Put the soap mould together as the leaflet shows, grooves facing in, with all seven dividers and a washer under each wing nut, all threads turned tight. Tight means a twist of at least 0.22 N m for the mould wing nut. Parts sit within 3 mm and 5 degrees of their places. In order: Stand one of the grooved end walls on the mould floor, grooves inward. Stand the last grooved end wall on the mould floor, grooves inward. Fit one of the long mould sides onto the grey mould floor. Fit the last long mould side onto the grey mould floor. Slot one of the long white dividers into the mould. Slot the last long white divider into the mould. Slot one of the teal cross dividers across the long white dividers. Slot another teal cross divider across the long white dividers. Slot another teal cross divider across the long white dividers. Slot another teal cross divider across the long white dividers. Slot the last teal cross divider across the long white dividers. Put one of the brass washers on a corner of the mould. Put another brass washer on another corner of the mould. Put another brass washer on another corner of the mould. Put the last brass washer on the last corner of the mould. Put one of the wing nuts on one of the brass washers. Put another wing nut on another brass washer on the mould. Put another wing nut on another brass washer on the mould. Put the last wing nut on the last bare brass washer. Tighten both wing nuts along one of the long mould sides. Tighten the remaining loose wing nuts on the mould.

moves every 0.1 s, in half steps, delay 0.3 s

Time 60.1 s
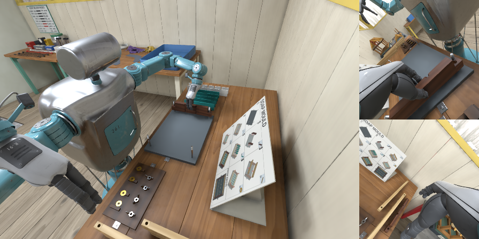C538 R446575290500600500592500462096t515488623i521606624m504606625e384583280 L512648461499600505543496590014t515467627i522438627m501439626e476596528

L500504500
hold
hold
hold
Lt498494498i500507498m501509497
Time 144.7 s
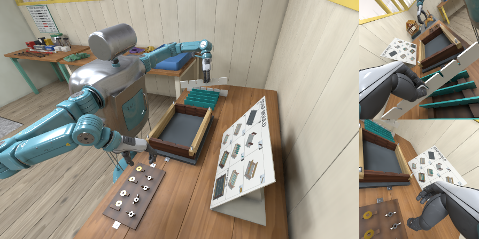C538 R460623344500600500598500522052t515513624i521580625m504580625e368592328 L537627500501600493488507599000t515462624i521449626m504447625e483592573

L453498381497454499500
L451500382498454501500
L451500382498454501500
L453500381497452499500
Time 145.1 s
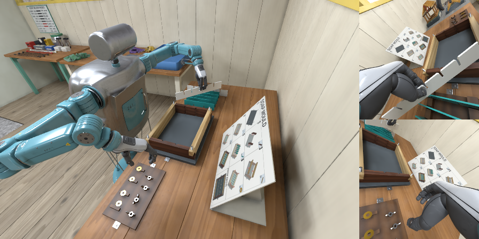C538 R460623344500600500598500522052t515513624i521580625m504580625e368592328 L527627476504600494456508590000t515462624i521449626m504447625e489590567

L454500383497452499500e583474358
L454500383497452499500e572468338
L452500383498452501500
L454504389498456501500t502486495i498511495
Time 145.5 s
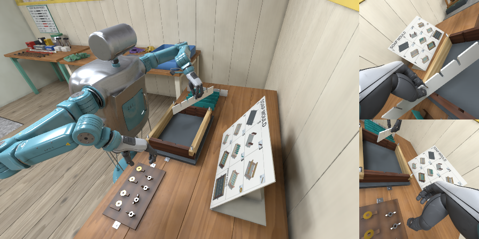C538 R460623344500600500598500522052t515513624i521580625m504580625e368592328 L517627452506600495429508570000t515462624i521449626m504447625e507586544

L458512398500460500500
L467524425499470498500
L480534458499484498500
L492530486498494501500
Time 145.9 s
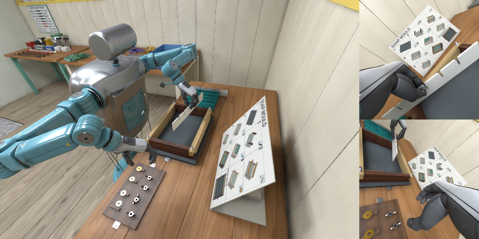C538 R460623344500600500598500522052t515513624i521580625m504580625e368592328 L508628429507600497411508545000t515462624i520449626m504447625e514582508

R501500502 L499516498
hold
L500500500
hold
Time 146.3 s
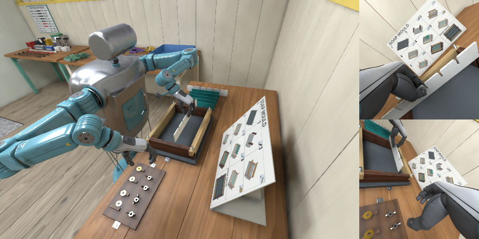C538 R460623344500600500598500522052t515513624i521580625m504580625e368592328 L506634424508600497408508538000t515462624i519449625m504447625e514585499

hold
L502506499502498499500e498494494
L503510497502496499500
L501512497502496499500
L500514500
L499510498
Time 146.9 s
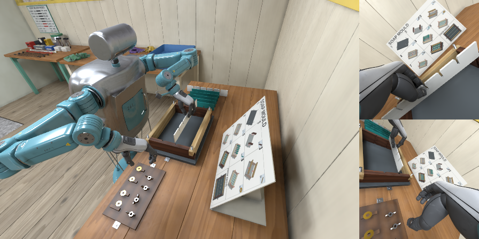C538 R460623344500600500598500522052t515513624i521580625m504580625e368592328 L506635423508600498407508537000t515462624i519449625m504447625e513585498

L498506494
L499504496498500501500
L500506500494500502500
L501508504
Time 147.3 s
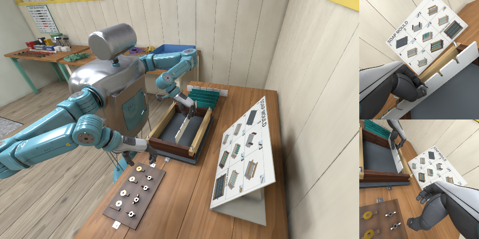C538 R460623344500600500598500522052t515513624i521580625m504580625e368592328 L506637423508600498407508536000t515462624i519449625m504447625e513586497

L501508504496500501500
hold
hold
hold
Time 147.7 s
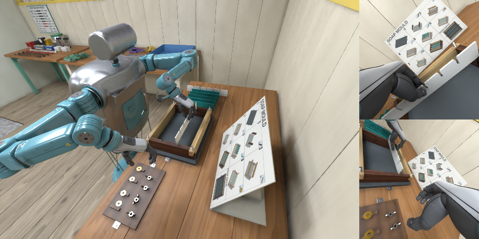C538 R460623344500600500598500522052t515513624i521580625m504580625e368592328 L506639423507600495407508536000t515462624i519449625m504447625e514588499

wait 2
L500506500
L500514500
L500520500
L500526500
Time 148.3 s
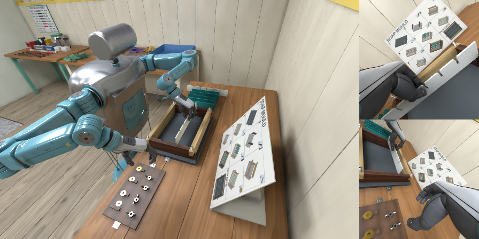C538 R460623344500600500598500522052t515513624i521580625m504580625e368592328 L506639423507600495407508536000t515462624i519449625m504447625e514588499

L501532502
L501536502
L500536500
L500532500e499512496
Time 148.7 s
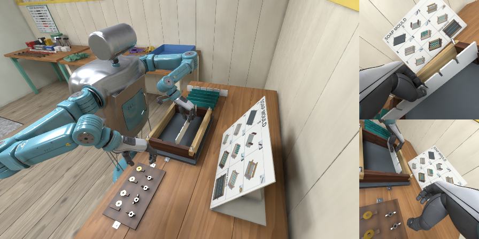C538 R460623344500600500598500522052t515513624i521580625m504580625e368592328 L506643423507600495407508536000t515462624i519449625m504447625e514591499

L500526500
L500516500
L500510500
hold
